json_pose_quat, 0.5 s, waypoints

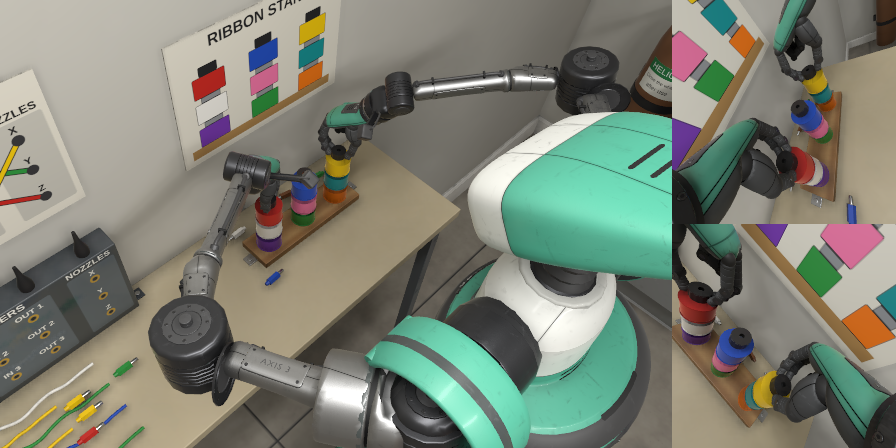R 541 -196 163, -1 0 -100, 96 29 -1, 25, tips 14 27 124, 23 68 125, 6 67 125, -10 41 57, -21 40 52. L 541 5 163, 0 1 -100, -64 77 1, 25, tips 14 -27 124, 23 -67 125, 7 -68 125, -10 -42 57, -22 -41 51. Base. Camera -38 484 1081, 39 -46 -80, -71 -70 7
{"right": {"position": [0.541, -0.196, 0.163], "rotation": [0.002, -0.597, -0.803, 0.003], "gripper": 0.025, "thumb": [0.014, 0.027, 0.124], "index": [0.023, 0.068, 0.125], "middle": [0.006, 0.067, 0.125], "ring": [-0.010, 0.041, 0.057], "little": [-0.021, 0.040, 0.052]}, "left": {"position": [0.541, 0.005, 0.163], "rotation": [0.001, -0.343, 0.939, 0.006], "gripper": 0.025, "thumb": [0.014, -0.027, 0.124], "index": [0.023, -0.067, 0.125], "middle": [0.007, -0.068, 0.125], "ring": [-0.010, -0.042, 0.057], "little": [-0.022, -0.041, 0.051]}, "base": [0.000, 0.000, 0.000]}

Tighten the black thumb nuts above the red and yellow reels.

{"right": {"position": [0.541, -0.195, 0.163], "rotation": [0.000, -0.869, -0.495, 0.003], "gripper": 0.011, "thumb": [0.016, 0.031, 0.123], "index": [0.023, 0.066, 0.124], "middle": [0.006, 0.065, 0.124], "ring": [-0.010, 0.042, 0.056], "little": [-0.022, 0.042, 0.050]}, "left": {"position": [0.541, 0.006, 0.163], "rotation": [-0.005, 0.060, 0.998, 0.003], "gripper": 0.010, "thumb": [0.014, -0.035, 0.122], "index": [0.023, -0.064, 0.124], "middle": [0.007, -0.064, 0.124], "ring": [-0.010, -0.043, 0.055], "little": [-0.022, -0.042, 0.050]}}
